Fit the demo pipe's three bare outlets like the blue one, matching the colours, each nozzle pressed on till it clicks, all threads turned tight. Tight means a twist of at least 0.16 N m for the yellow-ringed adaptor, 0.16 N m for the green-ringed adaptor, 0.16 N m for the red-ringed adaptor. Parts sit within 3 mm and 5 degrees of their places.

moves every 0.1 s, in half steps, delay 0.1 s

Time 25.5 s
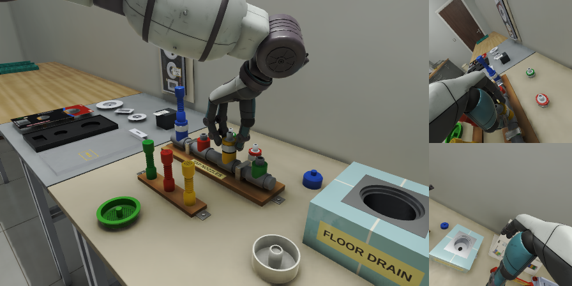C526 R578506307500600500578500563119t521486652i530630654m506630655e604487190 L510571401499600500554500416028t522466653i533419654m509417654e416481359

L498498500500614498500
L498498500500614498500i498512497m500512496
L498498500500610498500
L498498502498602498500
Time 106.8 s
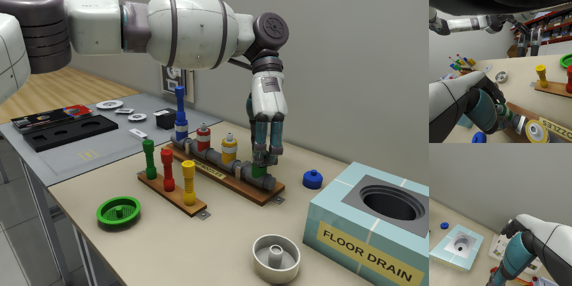C526 R577506307500600500578500563119t521486652i530630654m506630655e604487190 L525571385500600500487500599033t521471654i534418655m509417655e426507370

L500500500t500505500i500492500
L500500500502472500500t500505500i500494500
L500500500502430500500t500501500e426510499
L496500502502396500500t500499500
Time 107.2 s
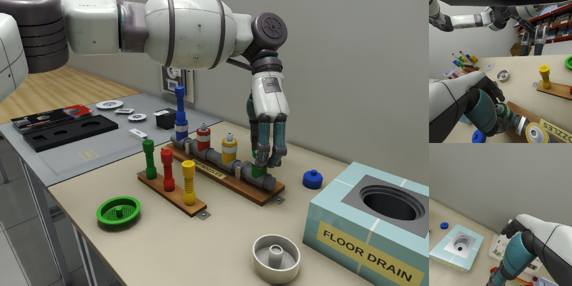C526 R578506307500600500578500563119t521486652i530630654m506630655e604487190 L525571385499600500459499591044t521475653i534411655m509411655e420508370

L494498502502386498500
L496496500502390496500
L500496498500400496500t500499500
L502498498500408496500
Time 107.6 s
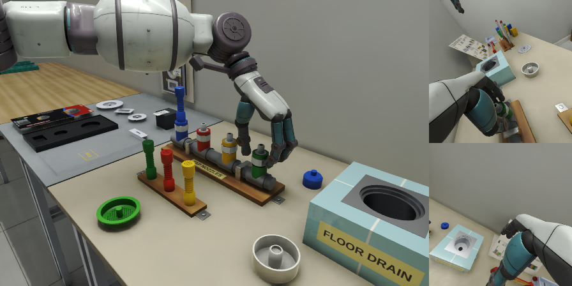C526 R577506307500600500578500563119t521486652i530630654m506630655e604487190 L525571385498600500412498548043t521474653i534411655m509411655e399508366

L502500500502418496500
L500500500502424498500
L500498500502426498500e461488483
L500498500502428498500
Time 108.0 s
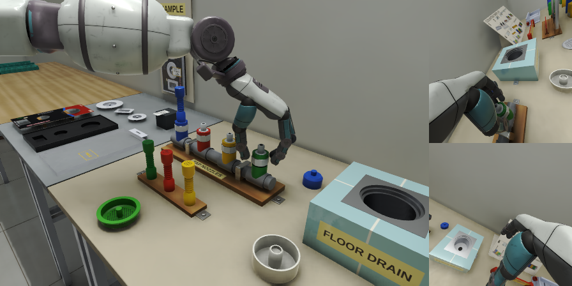C526 R577506307500600500578500563119t521486652i530630654m506630655e604487190 L525570385499600499401499489043t521474653i534411655m509411655e390505363

L500500500504428498500
L500498500504430498500
L500498498504428500500e510468494
L500498500502426500500e522492505
